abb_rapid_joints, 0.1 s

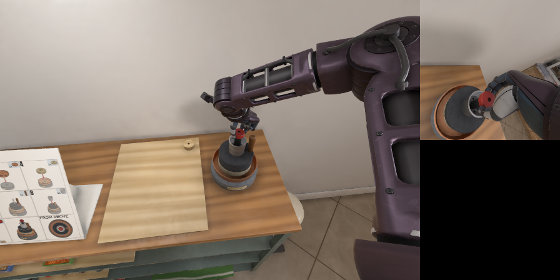R joints 110 26 -130 98 76 -74 127, 542 -155 220, -5 8 -100, 59 -80 -9, 29, tips 13 18 104, 20 59 105, 5 60 105, -9 36 47, -18 35 43. Torso joints 805. Base. Camera 130 -13 664, 66 -8 -75, -13 -99 0
MoveAbsJ [110.2,26.1,-130.4,97.6,76.4,-74.4,126.6], vmax, fine, tool0;
g_MoveTo 29.3;
Set_thumb [12.9,17.9,104.1];
Set_index [19.9,59.1,104.9];
Set_middle [5.0,60.5,105.3];
Set_ring [-8.6,35.5,47.2];
Set_little [-18.2,34.9,42.7];
Set_torso [805.3];
Set_base [0.0,0.0,0.0];

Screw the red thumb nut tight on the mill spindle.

MoveAbsJ [111.4,17.0,-136.5,86.3,94.8,-78.7,141.7], vmax, fine, tool0;
g_MoveTo 14.3;
Set_thumb [13.8,30.0,101.7];
Set_index [18.8,52.7,103.7];
Set_middle [4.6,52.8,102.4];
Set_ring [-8.8,34.8,47.7];
Set_little [-17.9,34.9,42.7];
Set_base [-0.1,0.0,0.0];
